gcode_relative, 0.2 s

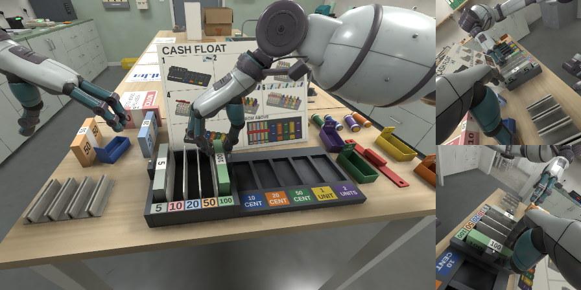R 609 -51 91, -4 -1 -100, 0 100 -1, 24, tips 21 34 153, 29 78 155, 5 79 154. L 631 245 144, -1 -1 -100, 0 100 -1, 119, tips 21 33 141, 30 -146 143, 6 -147 144. Base. Head -7 39. Camera 267 -10 368, 78 -9 -62, -12 -99 0

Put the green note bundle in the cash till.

T1 G91 G1 X-0.2 Y-1.1 Z5.7 A-0.1 B0.0 C-0.5 S31.4
T1 M100 (thumb) 0.9 1.6 0.0
T1 M100 (index) -0.2 1.7 -0.2
T2 G91 G1 X57.6 Y-9.6 Z-4.3 A-0.2 B0.2 C-0.1 S119.0
T2 M100 (thumb) 0.0 -1.1 1.0
T2 M100 (middle) 0.0 0.9 0.3
